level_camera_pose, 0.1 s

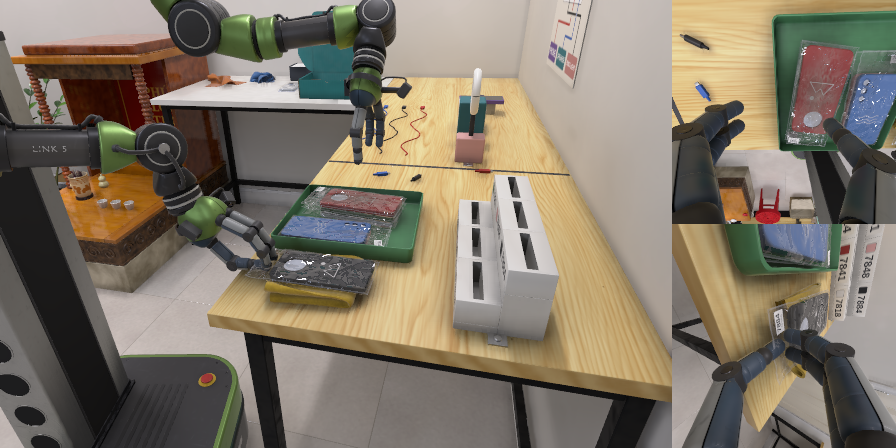R -131 378 591, 81 54 -22, 52 -84 -15, 0, tips 0 -7 145, 12 8 147, -12 8 146. L 51 279 843, 0 100 0, -36 0 -93, 87, tips 0 53 145, 12 -52 147, -12 -52 147. Base. Camera 1203, -2 47 88, 100 4 0
R467595398581554478552416485000t500500500i500500500m500500500 L513570461500600500464500407087t500500500i500500500m500500500 B500500500

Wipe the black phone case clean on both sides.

R466595397579557478555418485001t500528481i500475486m500475486 L513570461500600500464500407088
